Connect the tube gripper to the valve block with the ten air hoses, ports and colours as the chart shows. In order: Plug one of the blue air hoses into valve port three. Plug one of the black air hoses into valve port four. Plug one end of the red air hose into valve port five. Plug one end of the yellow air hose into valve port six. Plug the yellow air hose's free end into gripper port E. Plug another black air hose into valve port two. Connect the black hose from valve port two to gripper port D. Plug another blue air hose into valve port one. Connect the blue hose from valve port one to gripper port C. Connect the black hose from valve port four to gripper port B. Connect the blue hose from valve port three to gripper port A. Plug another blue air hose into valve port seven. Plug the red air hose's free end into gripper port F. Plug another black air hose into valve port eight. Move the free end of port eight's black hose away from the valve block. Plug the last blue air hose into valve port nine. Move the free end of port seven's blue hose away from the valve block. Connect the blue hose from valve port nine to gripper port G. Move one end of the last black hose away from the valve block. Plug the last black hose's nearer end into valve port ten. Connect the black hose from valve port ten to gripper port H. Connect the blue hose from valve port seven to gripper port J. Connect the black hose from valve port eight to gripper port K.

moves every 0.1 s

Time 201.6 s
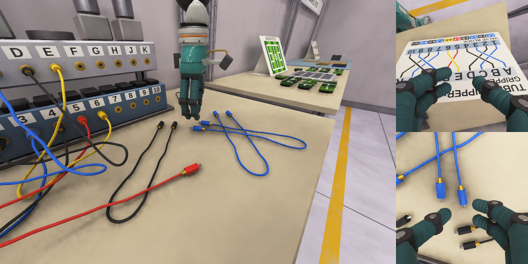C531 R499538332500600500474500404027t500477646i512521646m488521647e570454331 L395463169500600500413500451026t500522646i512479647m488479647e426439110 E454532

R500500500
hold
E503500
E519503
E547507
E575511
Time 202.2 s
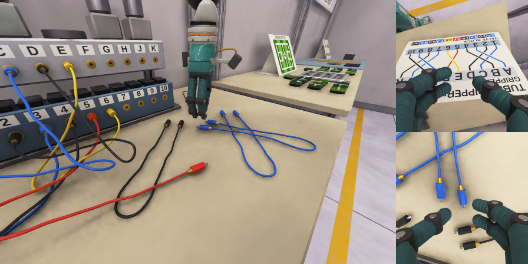C532 R507538332500600500466500406027t500477646i512521646m488521647e577454326 L392462177500600500409500458026t500522646i512479647m488479647e418438116 E458532

E589514
E580512
E553508
hold
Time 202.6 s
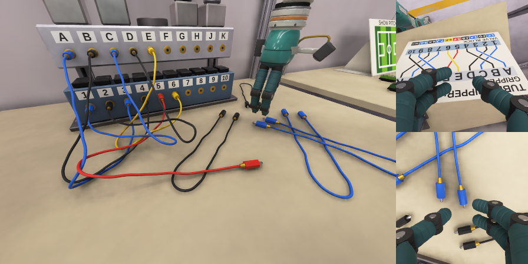C535 R543537324500600500437500423027t500477646i512521646m488521647e608452295 L383461217500600500400500491026t500522646i512479647m488479647e387437151 E478535

hold
hold
hold
hold
hold
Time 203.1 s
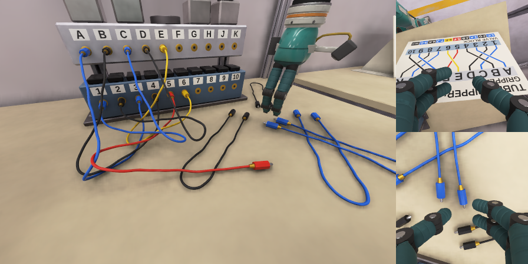C535 R547536323500600500434500425027t500477646i512521646m488521647e610452292 L383461222500600500400500494026t500522646i512479647m488479647e385437155 E480535

R502506498500497500500
R504513496500494499500t500501500m500499500
R506520495500492499500t500504499i500497499m500497499e500504501
R505524495500492500500t500503500i500497500m500497500
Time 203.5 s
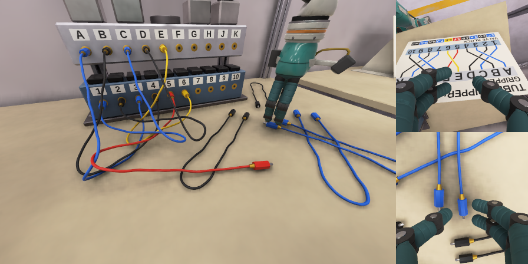C535 R549543321501600500441500419023t500479645i512520646m488520646e610454292 L383461222500600500400500494026t500522646i512479647m488479647e385437155 E480535

R503521497t500504499i500497499m500497499
R502516499500498500500t500510497i500493498m500492498
R501508500t500502500i500499500m500498500
Rt500506498i500495499m500495499
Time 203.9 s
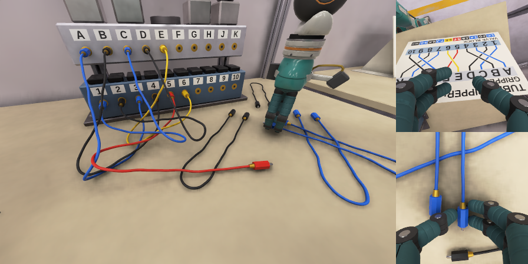C535 R549548321500600500444501417012t500486644i512515645m488515645e610456293 L383461222500600500400500494026t500522646i512479647m488479647e385437155 E480535

Rt500511496i500491498m500491498
Rt500515493i500489496m500489496
Ri500489496m500489496
Rt500513494
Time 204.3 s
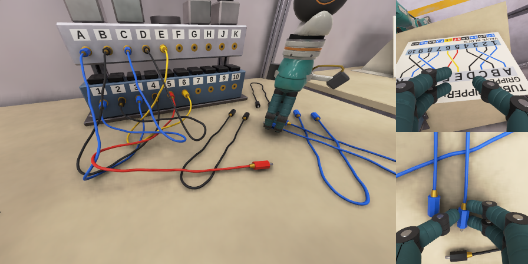C535 R549548321500600500444500417007t500489643i512513644m488513644e610456293 L383461222500600500400500494026t500522646i512479647m488479647e385437155 E480535

Rm500489497
hold
hold
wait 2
R501495501
